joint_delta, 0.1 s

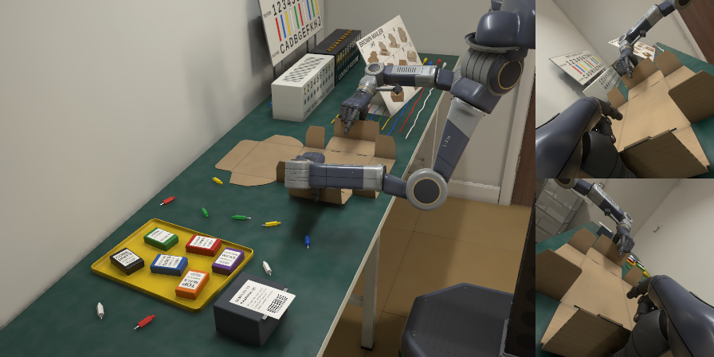R joints 47 38 -58 63 97 -79 -89, 504 -136 57, 7 46 -89, 13 88 46, 64, tips 16 -7 124, 15 101 125, 6 43 74, -10 40 66, -21 39 60. L joints 50 35 -46 62 89 -89 -91, 496 196 57, 9 -46 -88, -18 86 -47, 68, tips 14 11 123, 15 -101 125, 6 -44 74, -10 -40 66, -21 -39 59. Torso joints 592. Base. Camera -7 1482 858, 40 -77 -50, -90 -43 -5

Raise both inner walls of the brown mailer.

R501502503538495501539486t500506501i500500501m500501500l500500499 L499499503537498499537487t500497501i500500500m500500500r500500500l500500500 B500500500
